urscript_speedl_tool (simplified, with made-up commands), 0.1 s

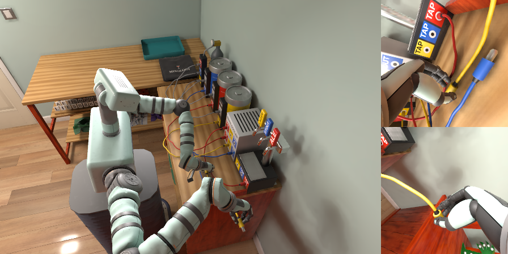R 164 804 326, 8 95 -31, 97 0 25, 10, tips 12 27 104, 20 49 107, 5 49 104. L 78 1093 713, 2 95 32, -99 7 -14, 21, tips 13 -23 104, 20 -56 105, 5 -56 105. Base. Camera 1114, -1 72 69, 100 1 0

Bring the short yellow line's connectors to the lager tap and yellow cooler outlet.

right: speedl(in_tool([0.000, 0.000, 0.000, 0.00, 0.00, 0.00]), a=5)
right: rq_move(255)
right: set_thumb([0.000, 0.000, 0.000])
right: set_index([0.000, 0.000, 0.000])
right: set_middle([0.000, 0.000, 0.000])
left: speedl(in_tool([0.007, -0.006, 0.018, 0.00, 0.00, 0.00]), a=5)
left: rq_move(190)
left: set_thumb([0.000, 0.000, 0.000])
left: set_index([0.000, 0.000, 0.000])
left: set_middle([0.000, 0.000, 0.000])
set_base([0.000, 0.000, 0.00])
